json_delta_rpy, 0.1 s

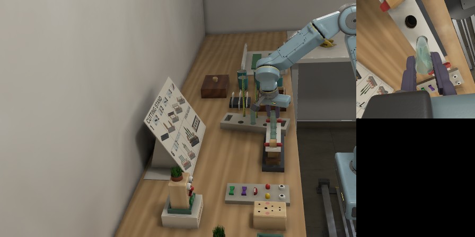R 440 -62 187, -5 -14 -99, -93 37 -1, 23. Camera 439 1421 959, 22 -86 -46, -98 -19 -11

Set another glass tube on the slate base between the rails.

{"arm": {"position": {"x": 0.1, "y": -0.5, "z": -8.2}, "grip": 0.19}}
